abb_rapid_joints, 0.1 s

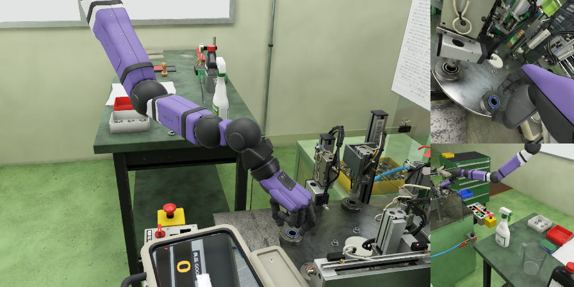R joints -33 38 59 -21 -57 4, 540 447 137, 3 3 -100, 63 78 5, 37, tips 15 22 122, 23 74 122, 6 74 123, -9 31 78, -18 32 70. Torso joints 400. Base. Camera 1146 183 668, -88 13 -46, 14 99 1
MoveAbsJ [-33.1,38.0,59.0,-21.0,-57.0,3.8], vmax, fine, tool0;
g_MoveTo 36.8;
Set_thumb [14.9,21.8,121.7];
Set_index [23.4,73.5,122.4];
Set_middle [6.4,73.8,122.6];
Set_ring [-8.5,31.4,78.2];
Set_little [-18.1,32.5,70.1];
Set_torso [400.4];
Set_base [0.0,0.0,0.0];

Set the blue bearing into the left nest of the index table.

MoveAbsJ [-31.6,32.7,67.8,-24.6,-56.8,6.7], vmax, fine, tool0;
g_MoveTo 72.4;
Set_thumb [14.9,-0.2,121.7];
Set_index [23.4,94.5,121.4];
Set_middle [6.4,94.8,122.6];
Set_ring [-8.5,31.2,77.6];
Set_little [-17.9,32.7,70.8];
Set_base [0.0,-0.1,0.0];
